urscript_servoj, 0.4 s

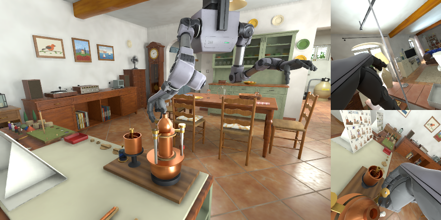R joints 41 16 40 -17 -105 128, 496 -521 262, 1 -1 -100, -79 -62 -1, 23, tips 15 28 124, 22 65 125, 5 66 126, -11 40 65, -27 38 60. L joints -20 6 135 11 -35 12, 457 248 426, 66 -26 -71, -75 -13 -65, 96, tips 15 12 123, 26 -105 124, 5 -106 125, -16 -106 122, -40 -102 103. Torso joints 706. Base. Camera 1130 -641 467, -94 23 -25, 24 97 -1
servoj([0.7128, 0.2785, 0.6996, -0.2938, -1.8328, 2.2328]) # right
rq_move(194) # right
set_thumb([0.015, 0.028, 0.124]) # right
set_index([0.022, 0.065, 0.125]) # right
set_middle([0.005, 0.066, 0.126]) # right
set_ring([-0.011, 0.040, 0.065]) # right
set_little([-0.027, 0.038, 0.060]) # right
servoj([-0.3496, 0.1025, 2.3517, 0.1980, -0.6032, 0.2045]) # left
rq_move(0) # left
set_thumb([0.015, 0.012, 0.123]) # left
set_index([0.026, -0.105, 0.124]) # left
set_middle([0.005, -0.106, 0.125]) # left
set_ring([-0.016, -0.106, 0.122]) # left
set_little([-0.040, -0.102, 0.103]) # left
set_torso([0.706])
set_base([0.000, 0.000, 0.0000])

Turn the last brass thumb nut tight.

servoj([0.3688, 0.3051, 1.2348, -0.3583, -1.5916, 1.5333]) # right
rq_move(178) # right
set_thumb([0.015, 0.025, 0.124]) # right
set_index([0.022, 0.068, 0.125]) # right
set_middle([0.005, 0.068, 0.125]) # right
set_little([-0.027, 0.038, 0.059]) # right
servoj([-0.3491, 0.1031, 2.3518, 0.1989, -0.6042, 0.2047]) # left
set_base([0.000, 0.000, 0.0003])
